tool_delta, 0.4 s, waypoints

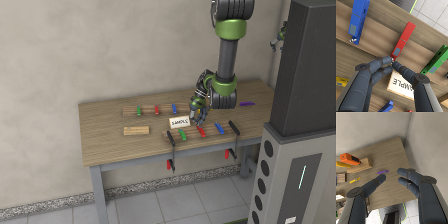R 572 677 1676, -8 87 49, 100 6 6, 25, tips 0 -22 145, 12 20 146, -12 21 146. L 146 982 1463, 3 100 2, -81 4 -59, 0, tips 0 9 145, 12 -10 147, -12 -5 145. Base. Camera 1038, 0 53 85, 100 1 0

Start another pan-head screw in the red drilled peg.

R500500500501500501501t500500500i500499500m500500500 L500500506500500499500t500497498i500506498m500499501 B500500500
